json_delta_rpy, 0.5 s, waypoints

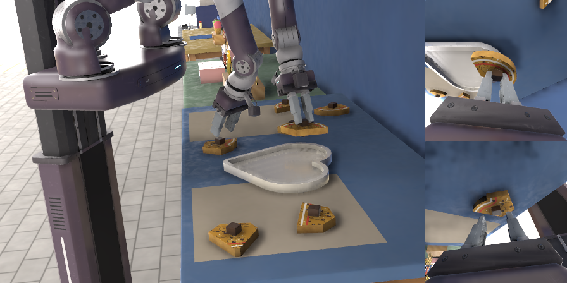R 224 168 65, -45 22 -87, -44 -90 0, 44. L 446 187 90, 25 -35 -90, 81 59 0, 21. Base. Camera 744 -1195 498, -36 88 -31, 93 35 -9

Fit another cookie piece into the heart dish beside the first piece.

{"right": {"position": {"x": 0.0, "y": -0.3, "z": 0.1}}, "left": {"position": {"x": 10.9, "y": -44.3, "z": -13.5}, "rotation": {"roll": -1.2, "pitch": -1.0, "yaw": -28.5}, "grip": 0.21}, "base": {"forward": -0.2, "left": 0.0, "turn_left": 0.0}}
